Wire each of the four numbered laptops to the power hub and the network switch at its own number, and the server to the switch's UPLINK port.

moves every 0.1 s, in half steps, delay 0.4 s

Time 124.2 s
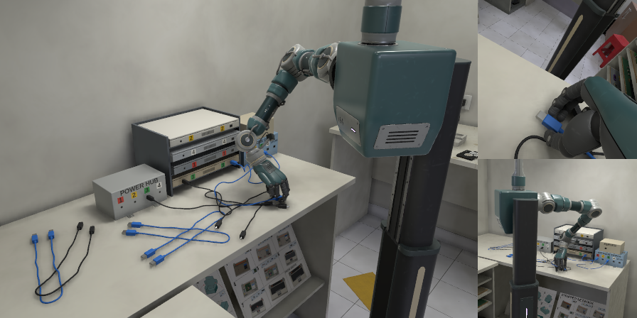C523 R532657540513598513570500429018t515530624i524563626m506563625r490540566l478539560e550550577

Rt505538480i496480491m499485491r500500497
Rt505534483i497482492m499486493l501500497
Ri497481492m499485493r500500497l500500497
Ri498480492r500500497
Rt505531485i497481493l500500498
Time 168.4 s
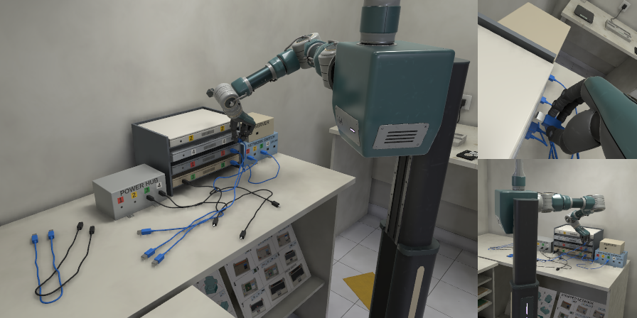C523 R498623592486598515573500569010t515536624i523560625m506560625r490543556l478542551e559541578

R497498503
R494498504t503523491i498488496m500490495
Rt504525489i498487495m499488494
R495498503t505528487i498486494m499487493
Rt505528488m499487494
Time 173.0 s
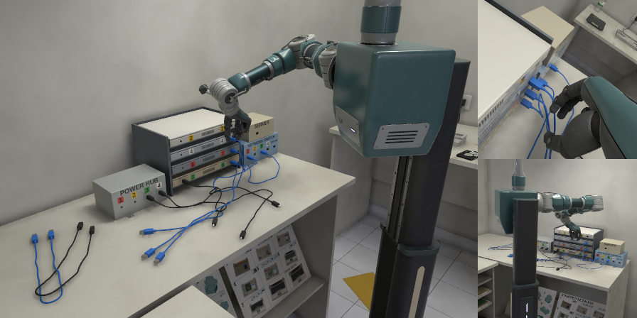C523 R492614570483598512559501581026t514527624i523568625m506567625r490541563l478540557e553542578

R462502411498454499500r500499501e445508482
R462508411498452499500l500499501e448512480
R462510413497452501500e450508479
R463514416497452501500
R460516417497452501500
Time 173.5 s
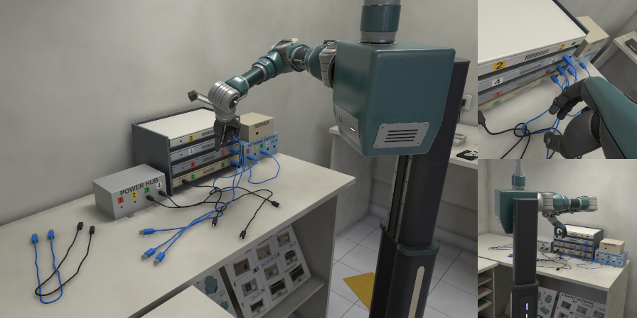C523 R481613544480598503522502597025t515527624i523566625m507566625r490541565l479540559e539544574

R460520417498454499500
R460522417498454499500
R458526418500452500500
R458528418499454502500
R457534416498456499500
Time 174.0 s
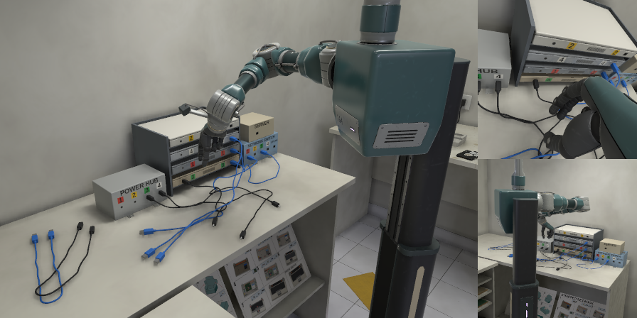C523 R470616521482598492478504597025t515527624i523566625m507566625r490540566l478539560e524548568

R457538416498456499500e455514459
R455542415498458499500e454514455
R455546415498462499500e455518451
R457552420497466501500
R460554430499472502500
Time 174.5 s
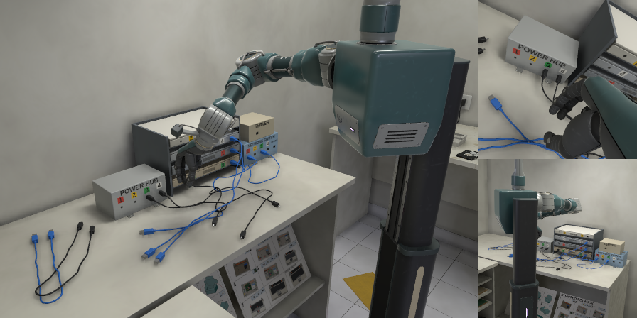C523 R458624498488598485439505579025t515527624i523566625m507566625r490540566l478539560e510552558

R471548448500480500500
R484536467500488500500
R492520485
hold
hold
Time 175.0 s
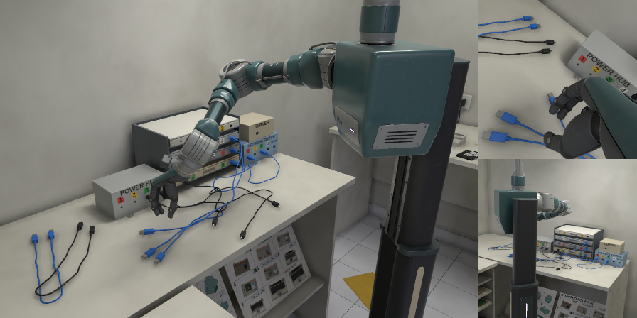C523 R446638477495598481416506553025t515527624i523566625m507566625r490540566l478539560e498558544

hold
R503498499
hold
R497506491
R488520479500504500500
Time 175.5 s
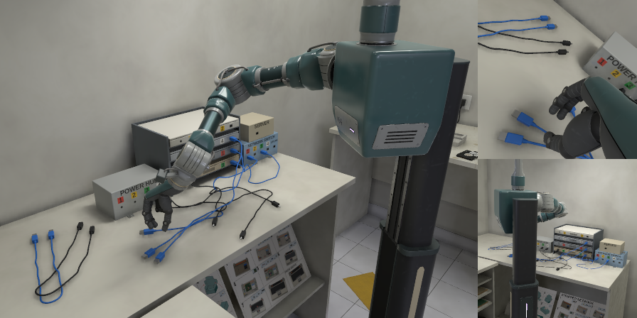C523 R443643472496598481413506549025t515527624i523566625m507566625r490540566l478539560e496561540

R480534470500506500500
R479542468500508500500
R484542473
R491538482500504500500
R498530493
R501522496
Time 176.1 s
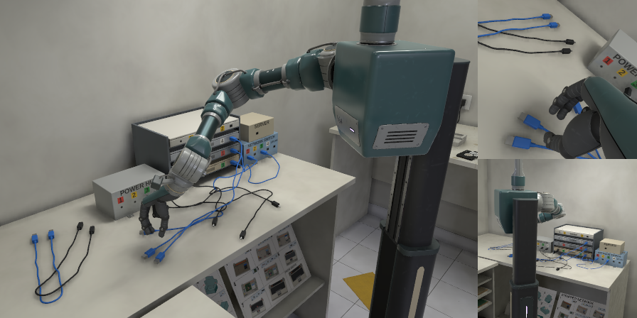C523 R441647469496598481414506551025t515527624i523566625m507566625r490540566l478539560e493564535

R503514499499500502500
hold
hold
hold
R501502498
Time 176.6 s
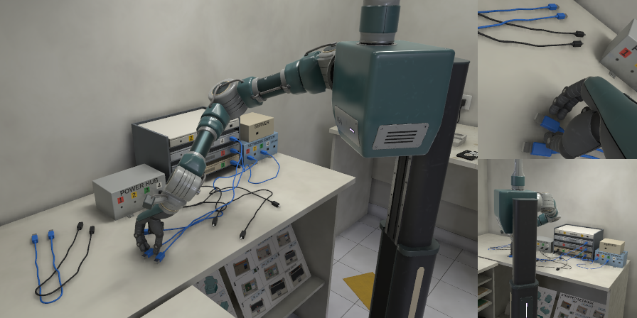C523 R438657465496598481416507554025t515527624i523566625m507566625r490540566l478539560e492570528

R501506498
R503508499
R503498497m499502502
Rm499503502
hold
Rm500503501
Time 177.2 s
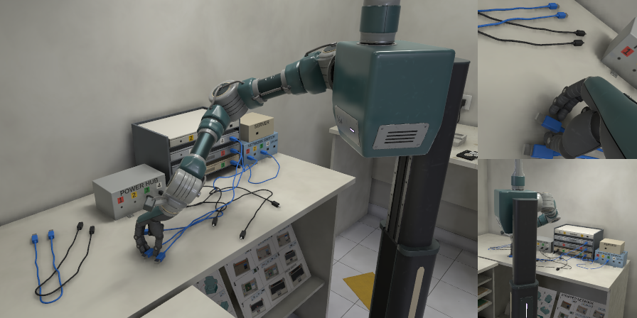C523 R437658465495598481416506554024t515527624i523566625m506565624r490540566l478539560e492570527

hold
hold
R503502499m501503501
R503502499501500498500
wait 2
Rt500503500i500498500m500499501
R501504498t500506500i500496500m500496501
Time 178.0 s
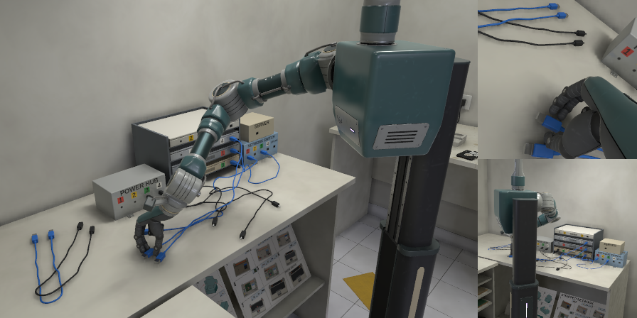C523 R438658465495598481416506554024t515527624i523566625m506566625r490540566l478539560e492570527

Ri500495500
Rt500505500i500495500m500496500
R506504496t500505500i500495500m500495500
Rt501508498i500496499m500497499
Rt503526489i498488495m499489495r500500498l501501498
Rt506540478i497481491m498483491r500500497
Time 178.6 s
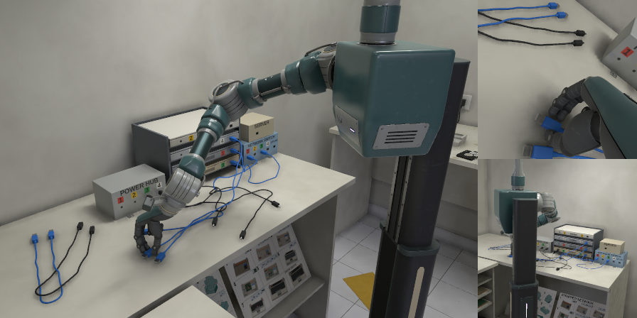C523 R437658465495598481416506554017t515531625i523563625m507563625r490540566l478539560e492570527

Rt505535481i497483492m499484492l501501497
Rt504533483i497482492m500483492r500500497l501500497
Rr500500497
Rt504532484i497482493m498484492l500500498
Rt503530486i498484494m496485494r500500497l500500498
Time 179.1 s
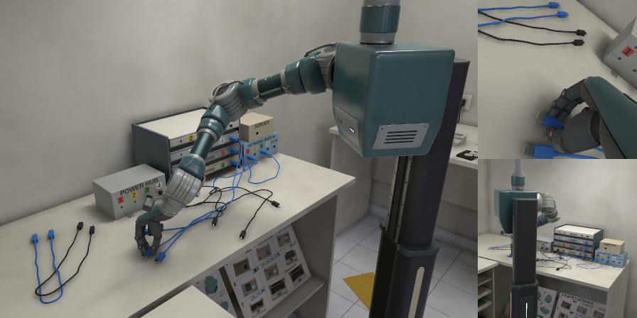C523 R437658465496598481416507554009t515536624i523560625m506560624r490540564l479539558e492570527

Rt503529487i498485495m496486494l500500498
R504498499t503527488r500501497l500501498
R511482510t503526489i497486495m500487495l500501498
R520462523t503524490i497487495m500488495r500501498l500501498
R532440544499506502500t502517493i498491496m500491496r500501498l500501498
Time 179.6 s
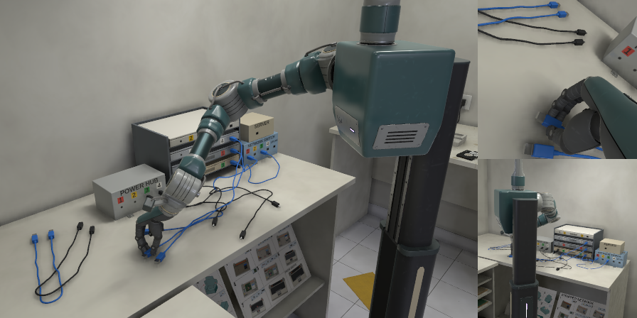C523 R438658465496598481416507554009t515536624i523560625m507560624r490540560l479540555e492570527

R547430562500510500500t501514495i499492497m499493497
R555430575500516500500r500501499l500501499
R561434582500522500500t502520492i499489496m500490495r499502499
R564440585500528500500t503526489i498487495m500487494
R566446587500530500500t504529487i497485494m499486493
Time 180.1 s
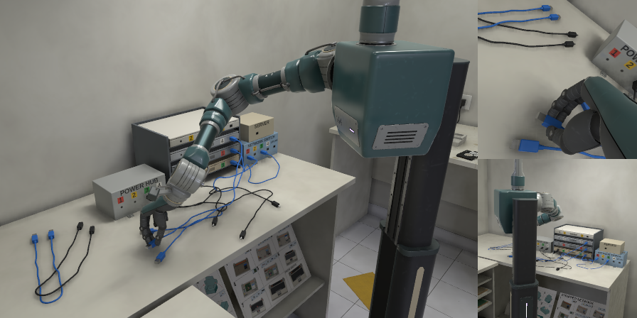C523 R441651470495598481417507555009t515536624i523560625m506560625r490541557l478541552e494566534

R566454587500532500500t504530486i497485494m499485492
R566460587500536500500
R568464588500538500500m499485493
R568470588501538498500
R568474586501538498500t503529487m497486493
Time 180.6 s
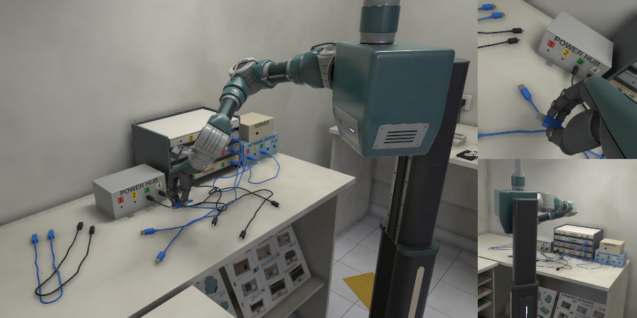C523 R457634493490598482430506572009t515535624i524559625m507560625r490543555l478542551e508557555

R568478586500540500500t503527488
R568484586502542501500t503527489i498486495
R568490586502542501500t503523491i498488496m500488495
R566494586500540500500t502518494i499490497m501491496
R566496586500540500500
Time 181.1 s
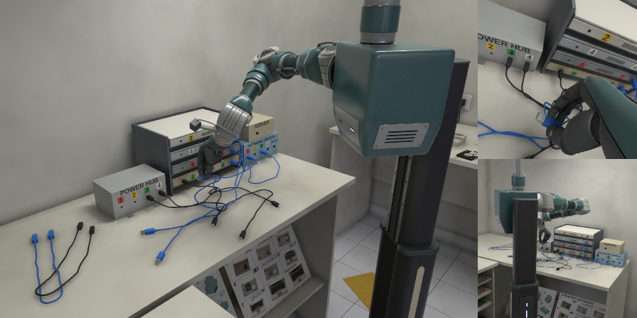C523 R475624517485598486459507591009t515536624i523560625m506560625r489543555l478542551e528550570

R568500586502542501500t502517494i499491497
R568506586502542501500i499492497m500492496
R568510586500540500500t502516494e583478503
R568516586500540500500
R566520586501538503500
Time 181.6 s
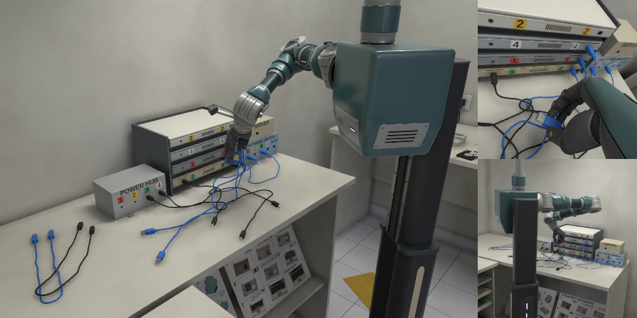C523 R492622541479598493496507600010t514535624i524559625m506560625r489543555l478542551e551543578

R566524586502538501500t502518494m499491496
R566530586500536500500t502520493i498491497e551484492
R566536587500534500500m499490496e545492492
R565542589502532501500t503522492i498490496m499489495
R562548586502530501500t503524490i498488495m499488494
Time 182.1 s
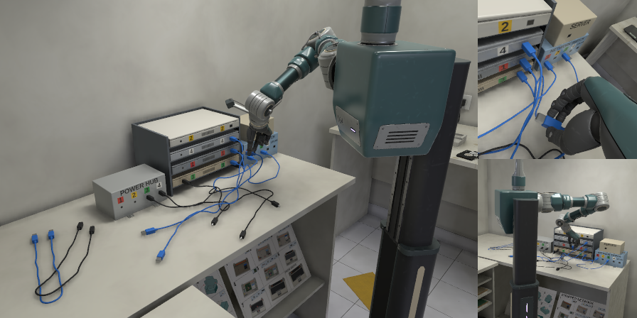C523 R510625566477597501533507594010t515534624i524559625m507560625r489543555l478542551e572536578

R554552579502526501500t503526489i498487495m499487494
R544552572502522501500t504527489i498486495
R528546554500514500500t504527488m499486493
R515534537500508500500
R505518516t503525489i497487495m499487494e484514503
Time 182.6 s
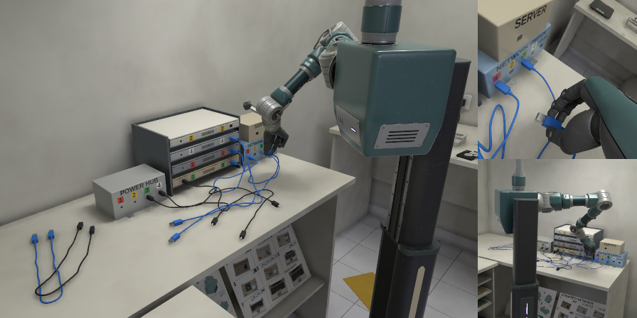C523 R528636590478597509561507579009t515535624i524559625m506560625r489543555l478542551e582533576

R501504503503502499500t502521492i497489496m499489495e497510501
Rt502515495i498492497m499492496e496508501
hold
Rt502515495
R498500499i499492497m499493497
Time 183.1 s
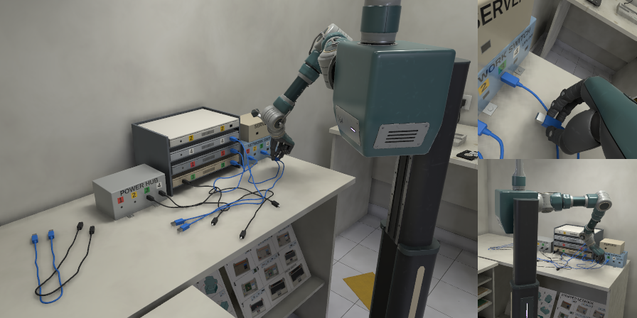C523 R535647604479597511570507571009t515535624i524559625m507560625r489543555l478542551e578535577

R489502509
R476506521t502517494i499491497m500492497
R461508533498502499500
R453508539t502518494m500491496
R456506538500502500500
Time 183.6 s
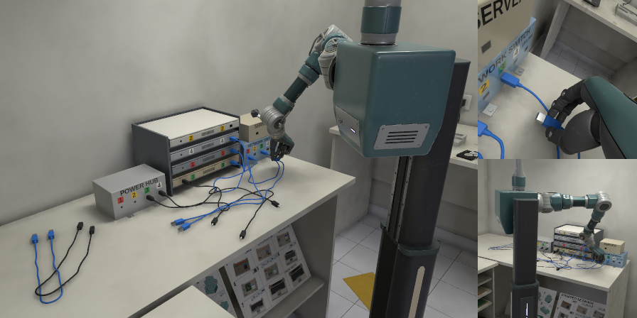C523 R535647604479597512571506571010t515534624i523559625m506559624r489543555l478542551e578535577

R461504533
R473500525
R484498516t501517494
R491498508
R494498504
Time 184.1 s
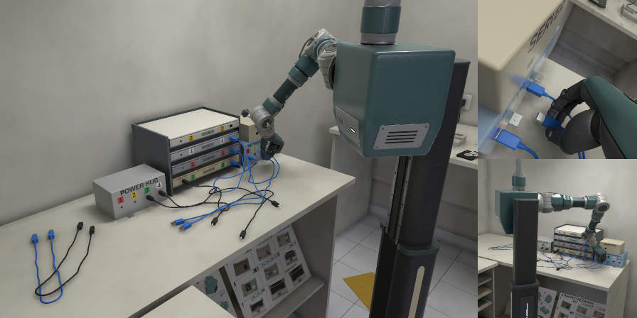C523 R526649613480597512572506569010t515535624i524559625m507560625r489543555l478542551e569539578

R496498505
R497498503
R497500501t502516495i498492497m499492496
R495498503
R494498504
